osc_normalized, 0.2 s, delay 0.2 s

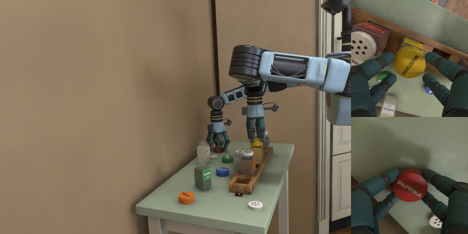R 593 -166 18, 0 -1 -100, -87 50 0, 29, tips 19 -21 130, 19 24 130, -19 24 131, -19 -22 131. L 379 -4 122, 0 0 -100, -37 93 0, 42, tips 19 29 131, 19 -28 131, -19 -28 131, -19 29 131. Base. Camera 135 1168 420, 45 -88 -17, -90 -44 -7

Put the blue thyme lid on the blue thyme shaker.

[-0.134, 0.050, 0.156, 0.014, 0.000, 0.269, 0.75, 0.000, 0.000, 0.000, 0.000, -0.002, 0.000, 0.000, -0.001, 0.000, 0.000, 0.000, 0.000, 0.094, 0.113, 0.003, 0.002, -0.004, 0.673, 0.02, 0.000, -0.012, 0.001, 0.000, 0.000, 0.000, 0.000, 0.000, 0.000, 0.000, 0.000, 0.000, 0.000, 0.000, 0.000]
